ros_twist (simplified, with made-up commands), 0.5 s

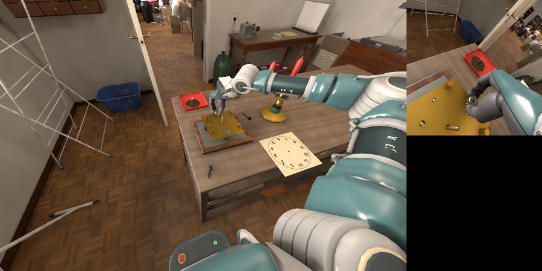R 573 -260 938, 0 0 -100, 95 31 0, 17, tips 15 30 125, 24 60 125, 6 63 125, -10 43 56, -22 42 51. Base. Head -20 50. Camera 124 -30 1357, 60 -22 -77, -34 -94 0

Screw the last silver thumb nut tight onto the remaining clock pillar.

twist: {linear: {x: 0.002, y: -0.001, z: 0.026}, angular: {x: 0.00, y: 0.00, z: 0.00}}
gripper: {position: 0.002}
thumb: {thumb_x: 0.000, thumb_y: 0.000, thumb_z: 0.000}
index: {index_x: 0.000, index_y: 0.000, index_z: 0.000}
middle: {middle_x: 0.000, middle_y: 0.000, middle_z: 0.000}
ring: {ring_x: 0.000, ring_y: 0.000, ring_z: 0.000}
little: {little_x: 0.000, little_y: 0.000, little_z: 0.000}
cmd_vel: {linear: {x: 0.000, y: 0.000}, angular: {z: 0.000}}
head: {pan: 0.00, tilt: 0.00}
